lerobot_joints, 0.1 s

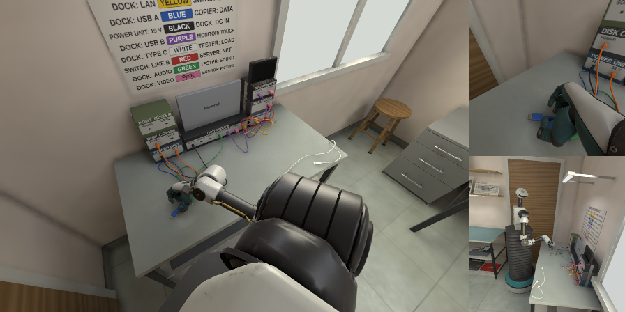R joints -11 21 113 42 -57 18, 404 -214 826, 3 54 -84, 100 -6 0, 14, tips 17 27 106, 17 68 107, 6 44 74, -10 40 66, -22 39 59. Torso joints 396. Base. Head -56 48. Camera 40 -69 1496, 36 -55 -75, -83 -56 1
{"j1.pos": -11.1, "j2.pos": 20.9, "j3.pos": 113.3, "j4.pos": 42.0, "j5.pos": -56.6, "j6.pos": 17.9, "grip.pos": 15, "thumb_x.pos": 17.3, "thumb_y.pos": 26.6, "thumb_z.pos": 106.2, "index_x.pos": 17.5, "index_y.pos": 67.5, "index_z.pos": 107.5, "middle_x.pos": 6.0, "middle_y.pos": 43.8, "middle_z.pos": 73.8, "ring_x.pos": -10.2, "ring_y.pos": 39.9, "ring_z.pos": 65.8, "little_x.pos": -21.5, "little_y.pos": 38.9, "little_z.pos": 59.5, "t1.pos": 396.3, "forward.pos": 0.0, "left.pos": 0.0, "turn_left.pos": 0.0, "pan.pos": -56.0, "tilt.pos": 48.2}

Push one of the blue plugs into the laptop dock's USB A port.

{"j1.pos": -11.6, "j2.pos": 15.6, "j3.pos": 112.3, "j4.pos": 37.7, "j5.pos": -56.2, "j6.pos": 16.6, "grip.pos": 15, "thumb_x.pos": 17.1, "thumb_y.pos": 26.6, "thumb_z.pos": 107.0, "index_x.pos": 17.1, "index_y.pos": 67.2, "index_z.pos": 107.6, "middle_x.pos": 5.7, "middle_y.pos": 43.9, "middle_z.pos": 74.2, "ring_x.pos": -10.3, "ring_y.pos": 39.9, "ring_z.pos": 65.7, "little_x.pos": -21.3, "little_y.pos": 38.9, "little_z.pos": 59.3, "t1.pos": 396.3, "forward.pos": 0.0, "left.pos": 0.0, "turn_left.pos": 0.0, "pan.pos": -56.0, "tilt.pos": 48.2}
